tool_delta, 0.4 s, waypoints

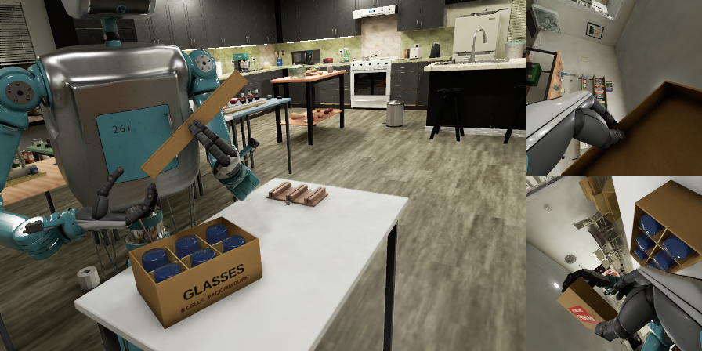R -285 234 683, 58 -76 29, 79 62 6, 55, tips 15 11 125, 21 82 125, 4 82 126. L -132 123 653, -54 -82 -20, -35 0 94, 0, tips 15 -41 124, 17 -53 125, 5 -54 125. Base. Camera 498, -3 33 94, 100 8 0

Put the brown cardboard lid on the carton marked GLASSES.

R494516542503507501484t500507500i500491500m500489500 L500500500500500500500t506477490i503516493m500508496 B500500500
